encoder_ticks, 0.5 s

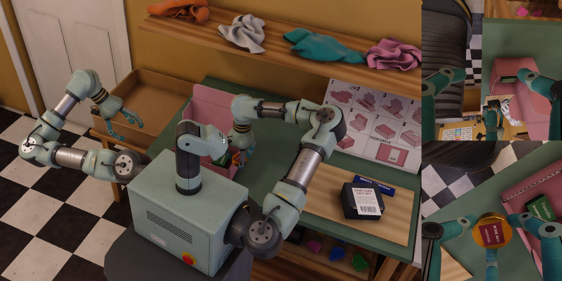R joints 114 6 -103 107 137 -89 83, 387 43 141, 0 -1 -100, 79 62 -1, 50, tips 0 -32 146, 29 16 146, -29 17 146. L joints 129 110 -101 116 161 -119 -79, 273 441 177, 23 -54 -81, 76 62 -20, 82, tips 0 49 147, 42 -24 147, -43 -25 147. Torso joints 237. Base. Camera -558 -426 1237, 61 38 -69, 54 -84 2
3344,2120,874,3262,3601,1037,2988,50,0,-32,146,29,16,146,-29,17,146,3513,3297,896,3370,3881,689,1147,82,0,49,147,42,-24,147,-43,-25,147,237,0,0,2048

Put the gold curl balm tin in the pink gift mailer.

3295,1862,877,2926,3643,1000,2933,35,0,-19,142,13,8,140,-12,8,140,3513,3297,896,3372,3881,690,1148,82,0,49,147,43,-24,146,-43,-25,147,237,0,0,2048
